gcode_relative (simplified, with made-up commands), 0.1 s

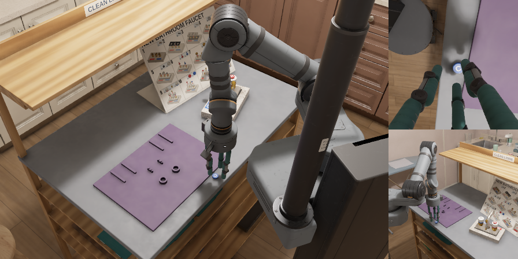R 317 187 48, 0 0 -100, 13 99 0, 38. Base. Camera -472 540 1072, 68 -23 -70, -32 -95 0

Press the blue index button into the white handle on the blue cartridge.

G91 G1 X-0.8 Y0.7 Z-7.0
